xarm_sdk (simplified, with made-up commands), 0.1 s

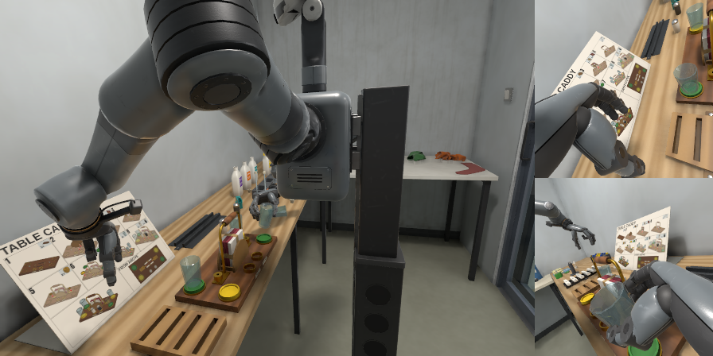R 268 -184 134, -33 80 -50, 86 47 18, 46, tips 17 15 123, 26 78 125, 6 77 125, -15 72 121. L 439 348 229, -1 0 -100, -71 71 0, 72, tips 17 -2 123, 28 -90 125, 6 -91 124, -13 -40 66. Base. Camera -45 722 545, 30 -91 -27, -95 -29 -6
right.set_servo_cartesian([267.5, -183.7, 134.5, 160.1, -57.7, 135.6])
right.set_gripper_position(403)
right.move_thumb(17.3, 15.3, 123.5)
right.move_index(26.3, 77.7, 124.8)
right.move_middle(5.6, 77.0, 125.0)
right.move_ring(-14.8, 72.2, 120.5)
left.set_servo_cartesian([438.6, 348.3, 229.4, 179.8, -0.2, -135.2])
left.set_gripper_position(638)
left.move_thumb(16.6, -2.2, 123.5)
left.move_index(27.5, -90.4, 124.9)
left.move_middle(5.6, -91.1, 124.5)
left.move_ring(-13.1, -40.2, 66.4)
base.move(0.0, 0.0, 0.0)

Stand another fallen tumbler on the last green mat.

right.set_servo_cartesian([272.7, -180.6, 129.7, 167.9, -63.4, 122.1])
right.set_gripper_position(273)
right.move_thumb(19.8, 35.5, 120.4)
right.move_index(25.4, 66.8, 123.5)
right.move_middle(5.6, 70.3, 123.6)
right.move_ring(-14.9, 70.0, 120.1)
left.set_servo_cartesian([438.7, 348.4, 229.2, 179.8, -0.2, -135.2])
left.set_gripper_position(643)
left.move_thumb(16.7, -1.7, 123.4)
left.move_index(27.8, -90.5, 124.9)
left.move_middle(5.6, -91.9, 124.1)
left.move_ring(-13.3, -40.2, 66.6)
